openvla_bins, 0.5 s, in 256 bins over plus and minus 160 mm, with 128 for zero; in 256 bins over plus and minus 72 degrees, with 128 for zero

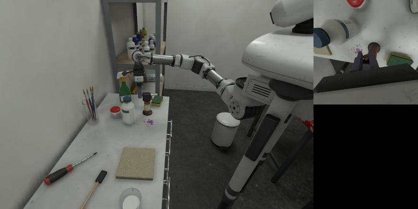R -101 -53 926, 1 95 32, -11 -32 94, 18. Camera 1463, 1 -83 -56

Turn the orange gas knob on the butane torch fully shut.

127 128 127 160 127 131 36
